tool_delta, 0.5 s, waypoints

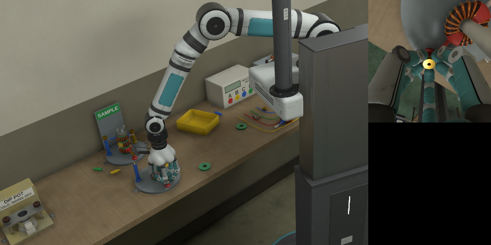R -212 1029 1330, 0 100 0, 92 0 39, 20, tips 0 -19 148, 17 -5 146, 11 14 147, -11 14 147, -18 -6 147. Base. Camera 1078, -7 51 86, 99 14 0

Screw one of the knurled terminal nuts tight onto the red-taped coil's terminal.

R500500499500500399504t500498499i502499499m501502499r499502499l498499499 B500500500
